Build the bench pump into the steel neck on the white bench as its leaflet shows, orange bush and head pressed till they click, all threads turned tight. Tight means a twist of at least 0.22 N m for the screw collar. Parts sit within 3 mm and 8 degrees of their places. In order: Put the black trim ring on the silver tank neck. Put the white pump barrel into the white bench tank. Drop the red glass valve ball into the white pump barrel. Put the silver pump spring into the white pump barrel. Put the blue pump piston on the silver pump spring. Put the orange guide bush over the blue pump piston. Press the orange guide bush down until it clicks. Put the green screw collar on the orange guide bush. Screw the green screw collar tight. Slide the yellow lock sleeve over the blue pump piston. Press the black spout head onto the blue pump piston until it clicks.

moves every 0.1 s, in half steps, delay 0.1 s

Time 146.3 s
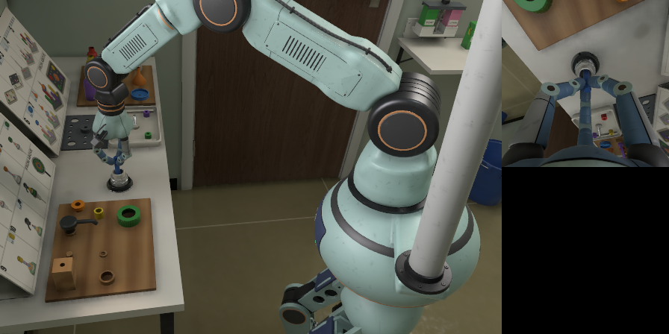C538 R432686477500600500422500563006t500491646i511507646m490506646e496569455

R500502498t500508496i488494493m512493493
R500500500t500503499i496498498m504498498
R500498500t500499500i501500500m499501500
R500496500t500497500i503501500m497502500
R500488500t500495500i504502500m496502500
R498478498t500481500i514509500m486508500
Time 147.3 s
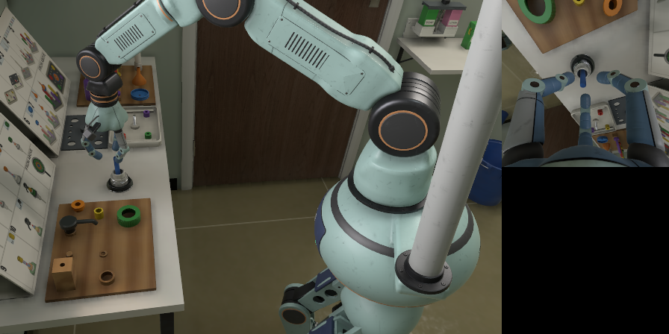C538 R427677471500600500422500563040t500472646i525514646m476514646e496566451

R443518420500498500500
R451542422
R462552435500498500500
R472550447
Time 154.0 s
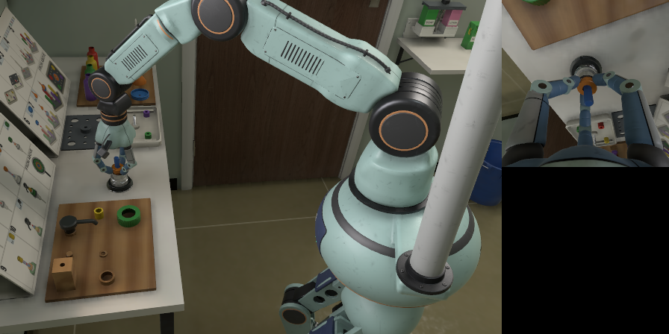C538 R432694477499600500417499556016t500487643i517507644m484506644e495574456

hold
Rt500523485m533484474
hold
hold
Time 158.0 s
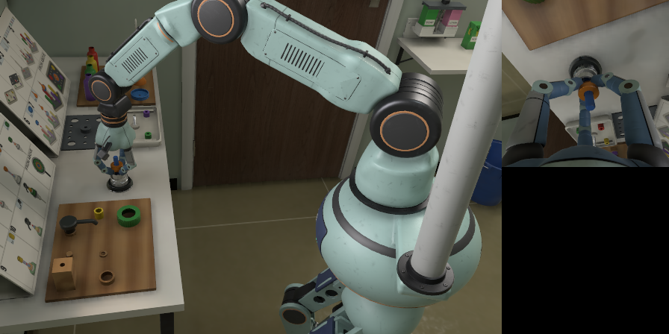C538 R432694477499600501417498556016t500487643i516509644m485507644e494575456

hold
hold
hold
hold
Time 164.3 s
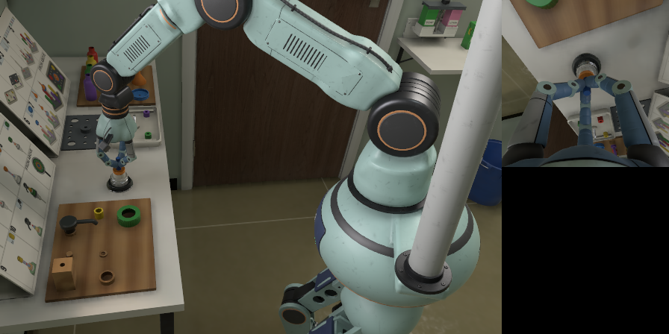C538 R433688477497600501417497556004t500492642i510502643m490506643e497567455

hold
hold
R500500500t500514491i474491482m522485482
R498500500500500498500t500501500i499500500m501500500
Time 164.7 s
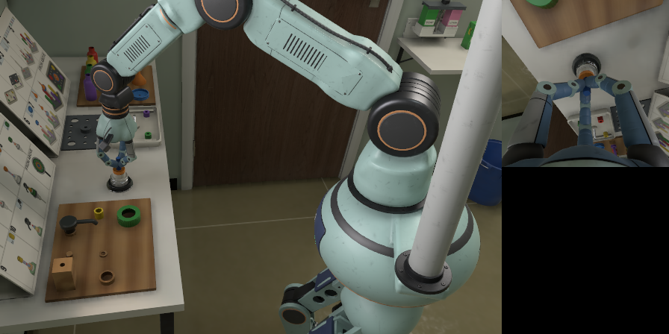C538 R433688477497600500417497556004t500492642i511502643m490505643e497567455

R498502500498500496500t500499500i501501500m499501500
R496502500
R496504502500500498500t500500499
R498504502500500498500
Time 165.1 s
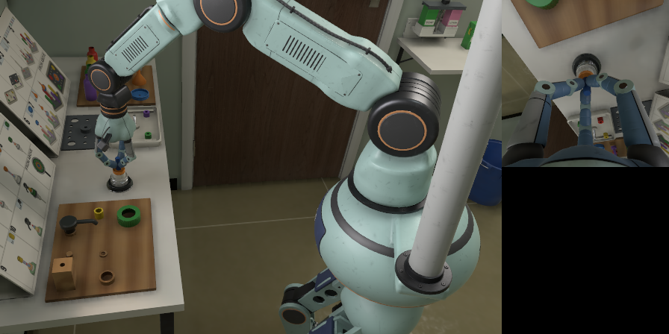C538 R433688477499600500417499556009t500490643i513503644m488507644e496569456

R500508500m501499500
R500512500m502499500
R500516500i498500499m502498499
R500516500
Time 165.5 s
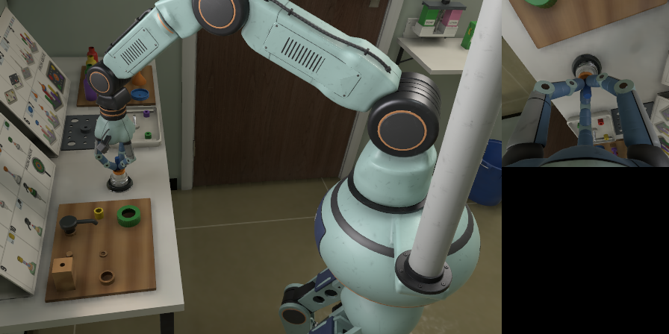C538 R433690477500600500417500556008t500490642i513503643m488506644e496571456

R500514500m503498499
R500514500t500501499i497500500
R500518500m503499499
R500522498i497500500
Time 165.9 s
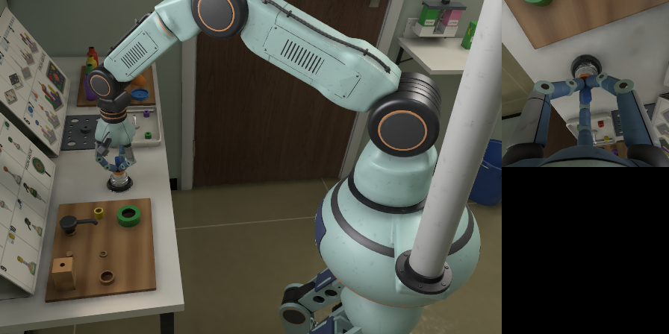C538 R432691477499600500417499556008t500489642i513502643m488505643e495572456

R502526498t500502499m503500500
R502530498
R502530498i497501501m504501501
Rt500493504i500507503m498504503
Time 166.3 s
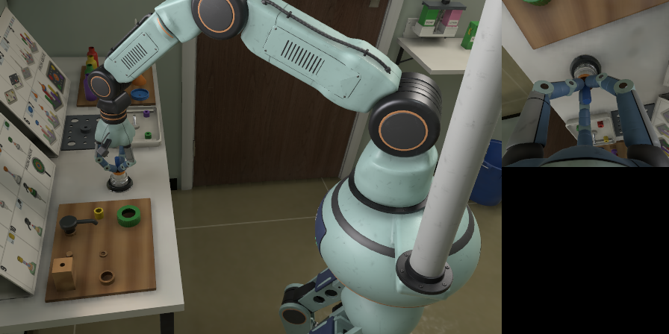C538 R432692477499600500417499556007t500489642i512502642m488505642e495573456

Rt500499501i493502499m505499499
Rt500505498i486497494m513495494
R502526498t500506498i487496494m512494494
R502518498t500502500i496499499m504498499
R502508500t500498501i502500501m499501501
R502504500t500496501i504501501m497502501
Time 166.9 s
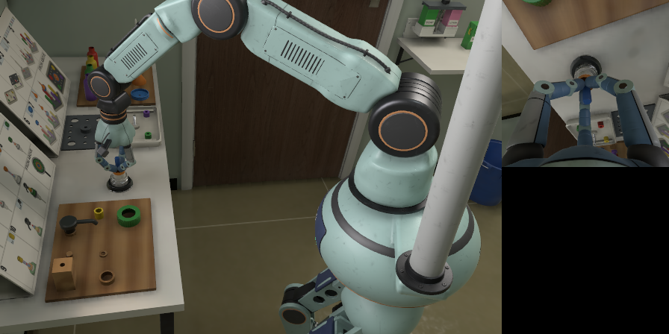C538 R432692477499600500417500556007t500490642i512502642m488505642e495572456

R502500500t500494501i505503501m495503501
Rt500477503i519514503m481511503
R500498500t500470503i526519503m474516503
R500490500t500479503i527521503m474517503
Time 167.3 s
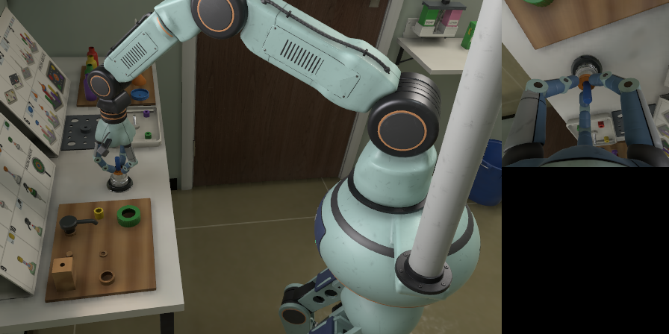C538 R433691477500600500417500556044t500469645i526512645m473514645e495572456

R500478500t500492501i513511501m490507501
R500454500t500499501i501502501m500501501
R502438496500498500500i495497500m504498500
R505440480500488500500
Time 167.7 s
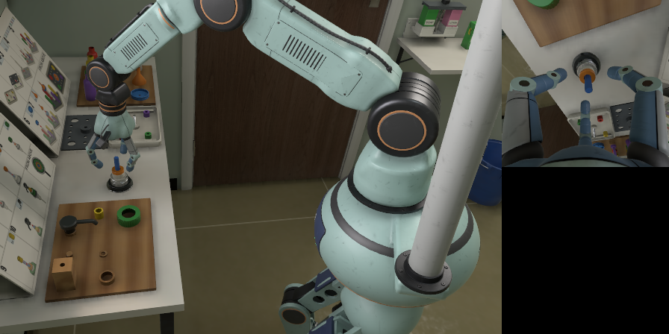C538 R433681476499600500416500555066t500460646i536521646m464521646e498565455

R507456462500476498500i497498500
R510474450500468498500
R514492446500466498500
R518502445500464500500
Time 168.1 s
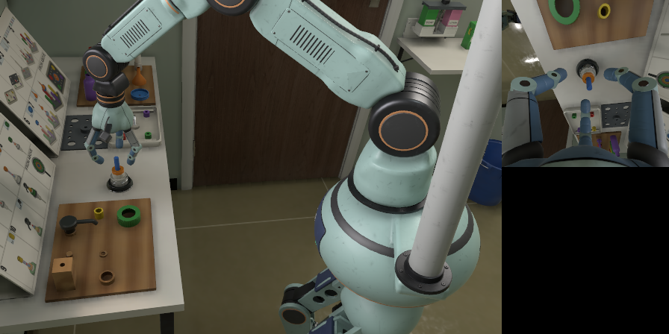C538 R435676467500600500407500536064t500460646i534520646m465520646e500558449

R518510447500464500500
R520518445500464500500
R522528447500464498500
R522536447500464498500
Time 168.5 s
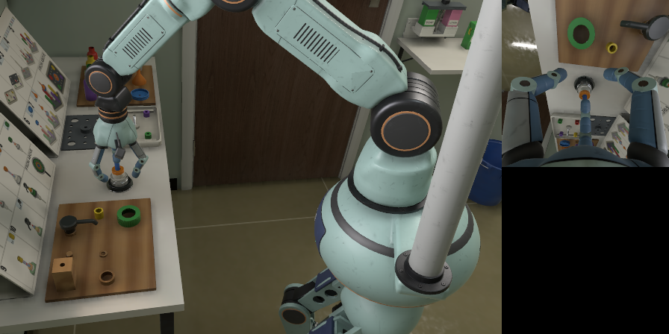C538 R439680456500600501401500510064t500460646i534520646m465520646e500555444

R524542449498464500500
R524542455498468500500
R521536463500474500500
R515526475500482500500
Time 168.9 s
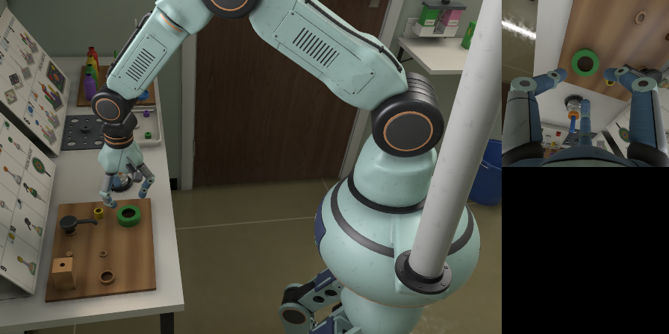C538 R444688446500600500401500486064t500460646i534520646m465520646e498557439

R509516484500490500500
R502508492
hold
hold
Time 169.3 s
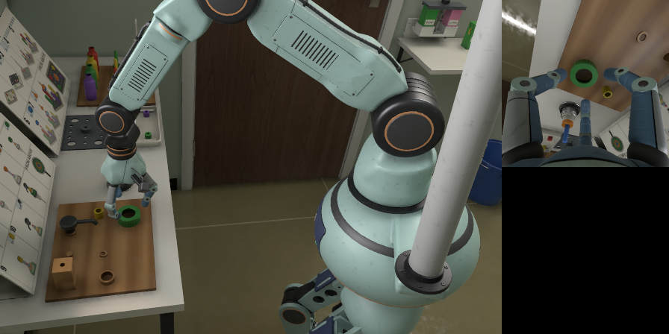C538 R445690444500600500402500482064t500460646i534520646m465520646e497558438

hold
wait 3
R502510502
R502522502
R502536504
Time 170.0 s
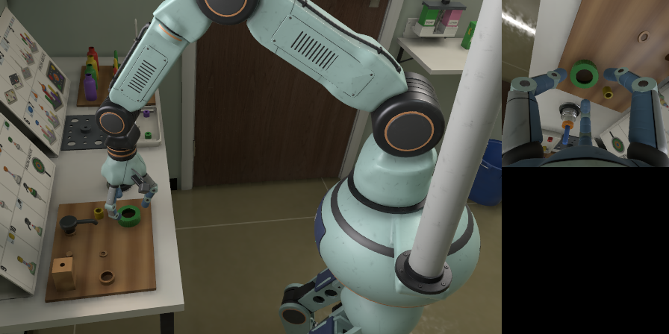C538 R446693444500600500402500482064t500460646i534520646m465520646e497559439

R500542504498498500500
R500536502
R500526500500500500500
hold
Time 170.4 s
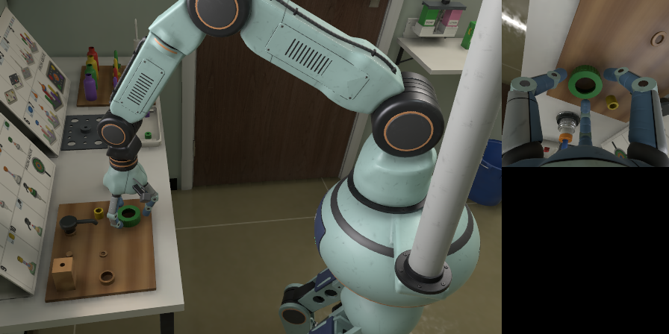C538 R446700444500600500402500481064t500460646i534520646m465520646e494565440

R500504500
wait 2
Rt500506500i495497500m505497500
Rt500512500i490494500m510494500
Rt500512500i490494500m510494500
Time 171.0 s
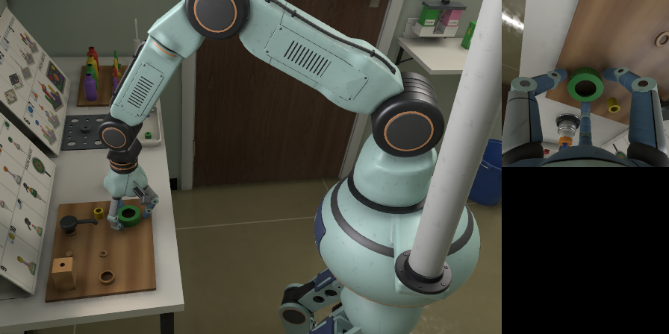C538 R446701444500600500402500481053t500466647i530517646m469518646e494565440

Rt500511500i490494500m510494500
Rt500503498i495497498m504497498
Rt500510496i486492494m513492495
Rt500516493i479487489m521488490
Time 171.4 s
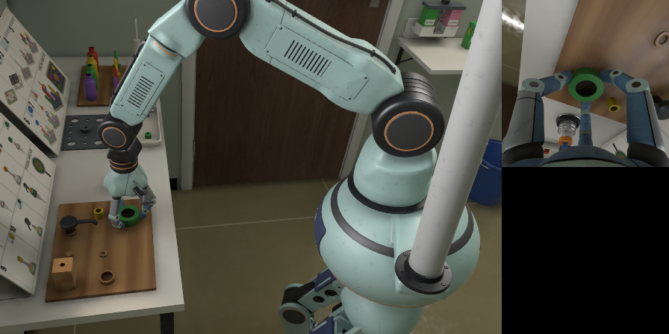C538 R446700444500600500402500481049t500468647i528517647m471517647e494565440

R500500500t500518493i478487490m522488490
R500498500i479487490
R500488500
R498476504500498500500
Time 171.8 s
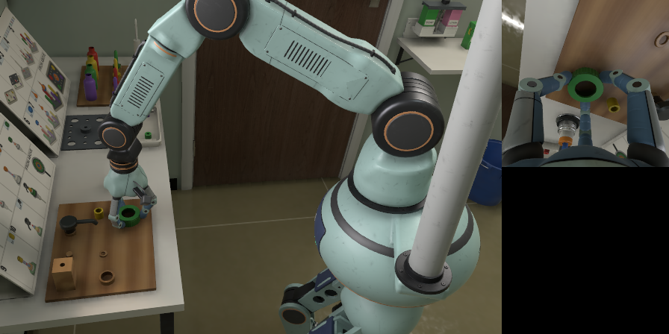C538 R446700444500600500402500481047t500469646i527516646m472516646e494565440

R492454514500490500500
R485438527500480500500
R479424541500472500500
R474416551502466498500
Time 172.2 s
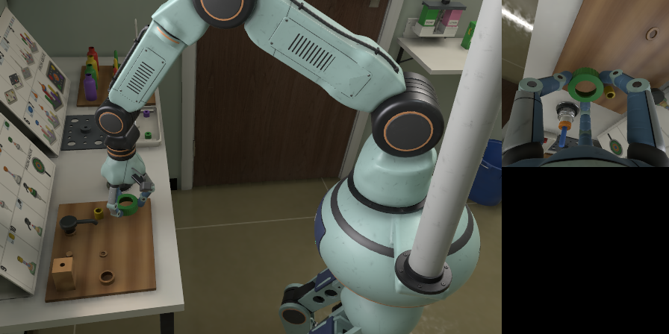C538 R443687450500600500405500468047t500469646i527516646m472516646e498557442

R474424551502464498500
R474436555500462500500
R476458555500464500500
R480476555500464498500
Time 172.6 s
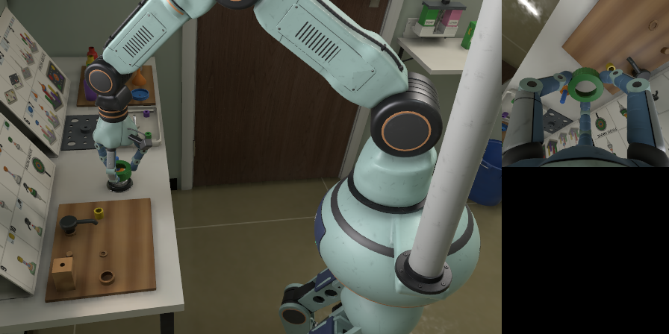C538 R438674460500600500416500446047t500469646i527516646m472516646e501554447

R482496555500464498500
R482510555500462500500i480486491m521489491
R486520552500466500500
R491522542502472500500
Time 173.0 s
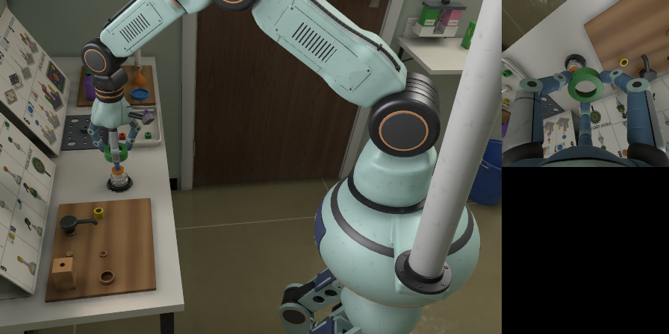C538 R434674472501600499434500425047t500469646i528516646m472516646e500560452

R493526530502480502500
R495528518500488502500
R498540508
R498552502
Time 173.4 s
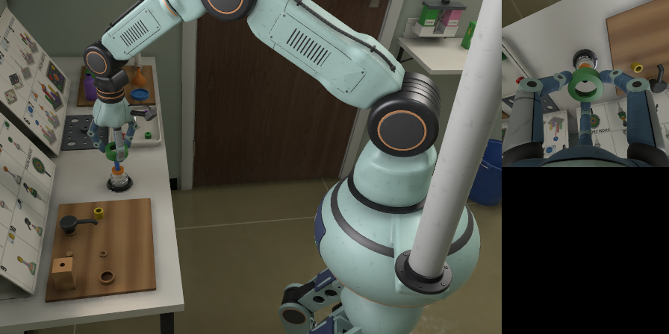C538 R432680478500600500444500417047t500469646i528516646m472516646e498566455

R500556500
R500554500
R500542500
R500524500
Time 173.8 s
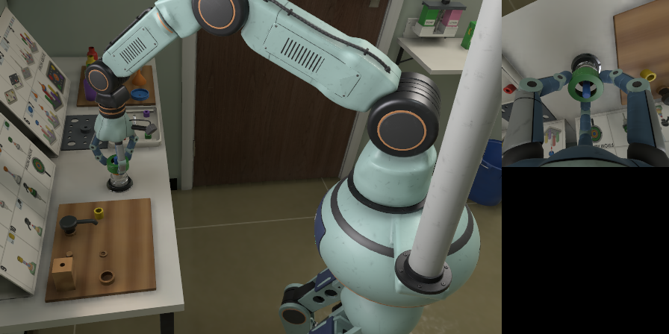C538 R432691478500600500444500417047t500469646i528516646m472516646e495573456

R502510500
hold
R500500500
hold
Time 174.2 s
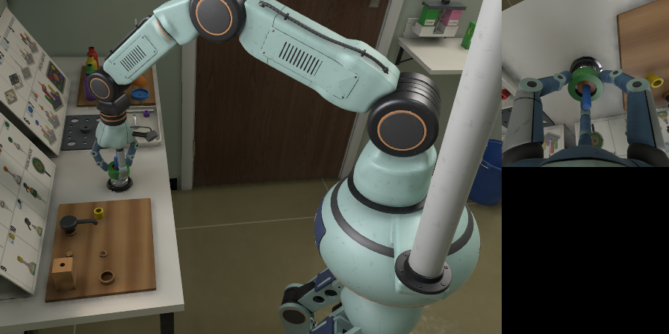C538 R432693478500600500444500417047t500469646i528516646m472516646e495574456

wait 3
R500504498
R500510498
R500514500
R500516500
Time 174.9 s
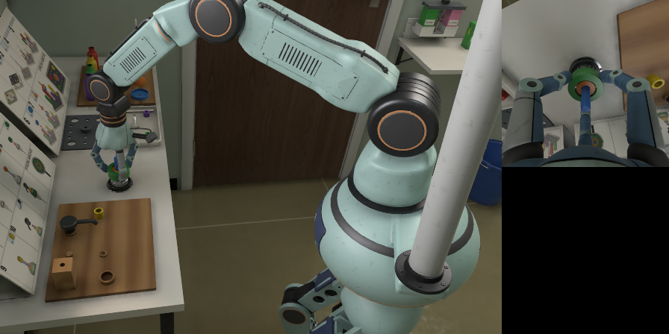C538 R432695478500600500444500417047t500469646i528516646m473516646e494575456

R500518500
R502522500
Ri478487490m518489493
Ri478489491m519488493
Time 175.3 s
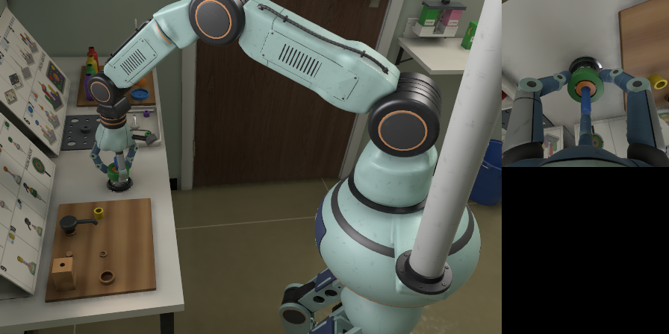C538 R432696478499600500444499417047t500469646i529515646m474516644e494576457

hold
hold
R502510500
R502500498
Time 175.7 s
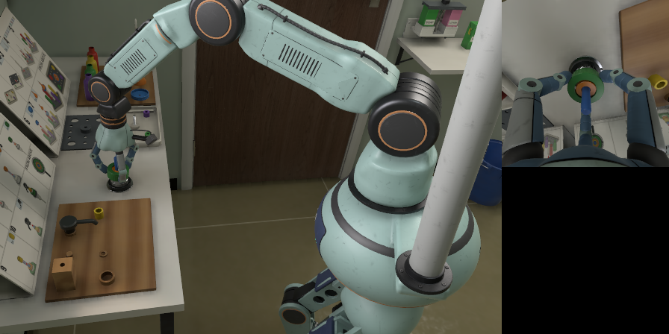C538 R432695478499600500444499417047t500469646i528515646m473516645e494576457

R502494498
R500490500
R498490500
Ri479487491m522488491
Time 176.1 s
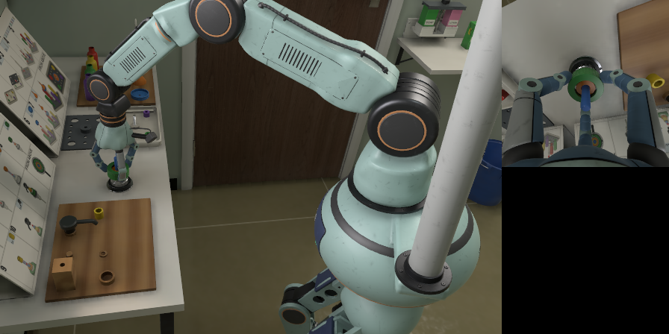C538 R432694477500600500444500417047t500469646i528516646m472516646e495574456

R500498500
hold
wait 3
R500506500
R500512500
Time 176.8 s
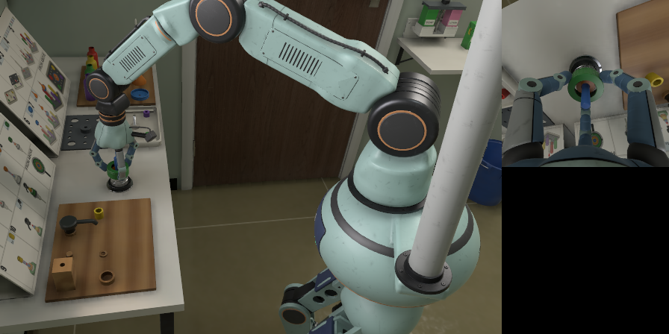C538 R432694477500600500444500417047t500469646i528516646m473516646e494575456

R502516502
R502514502
R502514500t500517494i480486491m522489491
R502514500
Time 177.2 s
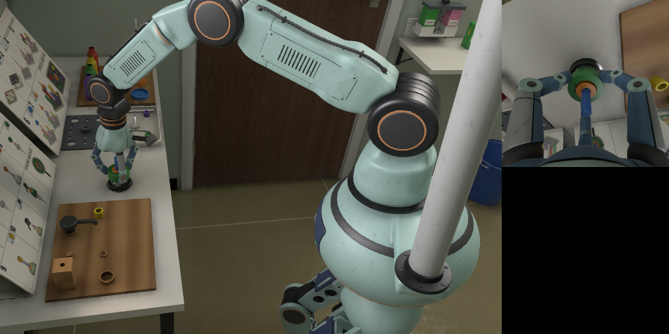C538 R432697478500600500444500417047t500469646i528516646m473517646e494577457

hold
R500504500
hold
hold
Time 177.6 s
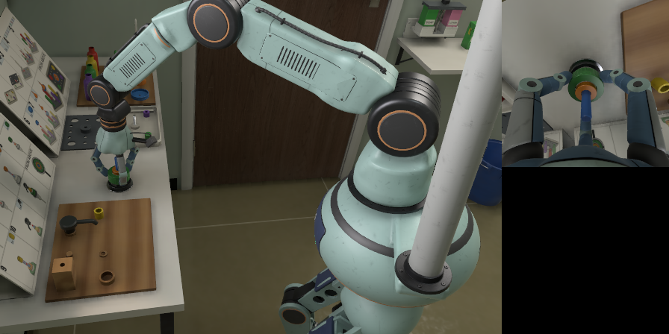C538 R432698478500600500444500417047t500469646i528516646m473517646e494578457

R502504500500526500500
R502504500500556500500
R502504500500580502500
R502504500500594502500t500516494i479487491m522487490
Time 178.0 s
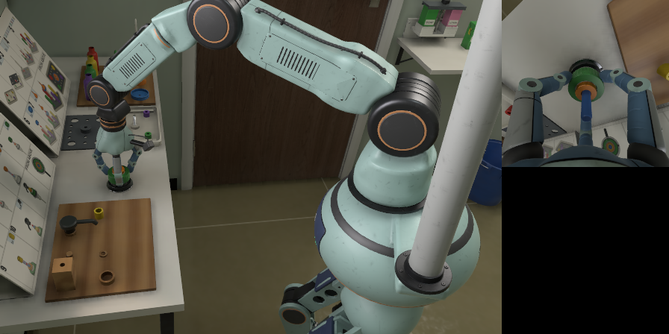C538 R432698478500600500419500442047t500469646i529516646m473517646e494578457

R502504500500600502500
R500502500500602502500
R500502500500604502500
R500502500500602502500
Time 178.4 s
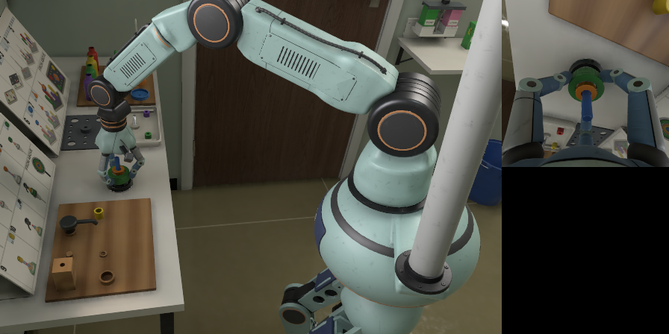C538 R432698478500600500401500513047t500469646i529515646m474517646e494577457

R500502500500600500500
R500502500500600500500
R500502500502602502500
R500502500502602502500
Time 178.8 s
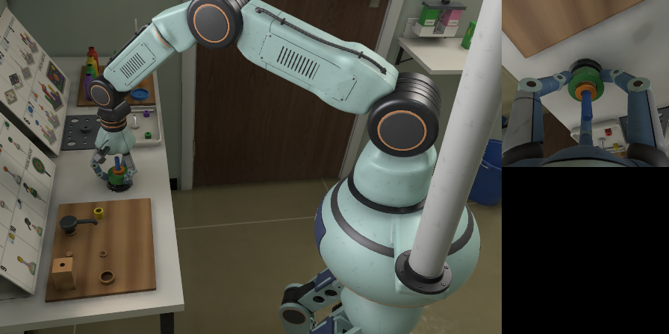C538 R432698477500600499437500578047t500469646i529515646m474517646e494577457

R500502502500600500500i478489491m521487489
R500502502500600500500
R500502502502600500500
R500502502502600500500
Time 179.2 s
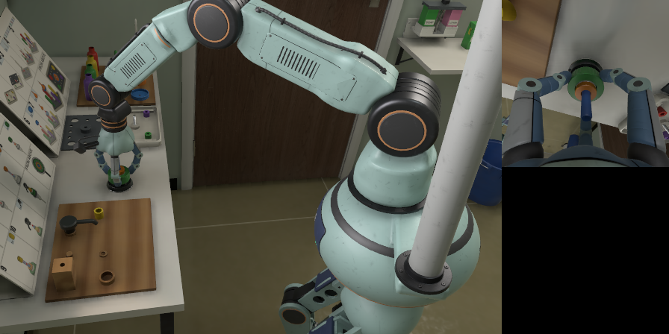C538 R432698477500600499506501600047t500469646i529515646m474517646e494577457

R500502502500600500500
R500502502500600500500
R502500502502600500500
R502500502502600500500
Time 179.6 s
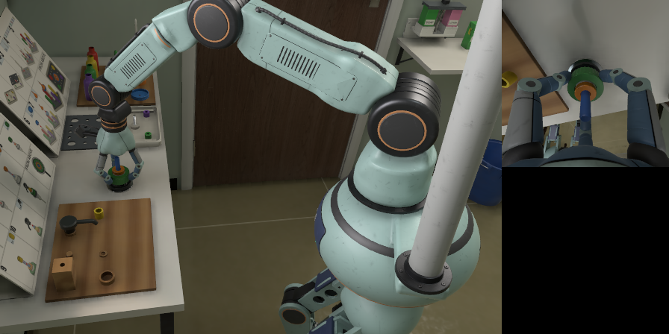C538 R432698477499600500573501569047t500468646i529515646m474516646e494577457

R502500502500600500500
R502500502500596500500
R502500502500580498500
R502500502500558498500
